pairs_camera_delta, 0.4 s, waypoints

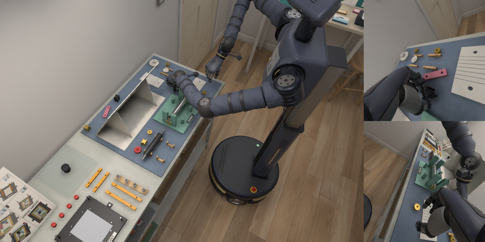R 186 -252 1508, -4 57 82, -70 57 -43, 20, tips 15 22 124, 15 71 125, 7 43 74, -10 40 66, -21 39 59. L -36 -207 1549, -4 57 82, 30 79 -54, 26, tips 15 -26 124, 21 -67 126, 4 -68 125, -12 -68 122, -28 -69 109. Base. Camera 1194, 4 -57 -82

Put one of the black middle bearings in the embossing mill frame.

R: position x=+0 y=+1 z=+0 rotation rx=+0.1 ry=-0.4 rz=+0.3 grip=-1 thumb thumb_x=+0 thumb_y=+0 thumb_z=+0 index index_x=+0 index_y=+0 index_z=+0 middle middle_x=-1 middle_y=+0 middle_z=-1 little little_x=+0 little_y=+0 little_z=+0 | L: position x=+0 y=+1 z=+0 rotation rx=-0.2 ry=+0.3 rz=+0.3 grip=-23 thumb thumb_x=+0 thumb_y=-6 thumb_z=+0 index index_x=+0 index_y=+11 index_z=-1 middle middle_x=+0 middle_y=+7 middle_z=+0 ring ring_x=+0 ring_y=+8 ring_z=+0 little little_x=+0 little_y=+7 little_z=+0 | base forward=+0 left=+0 turn_left=+0.0
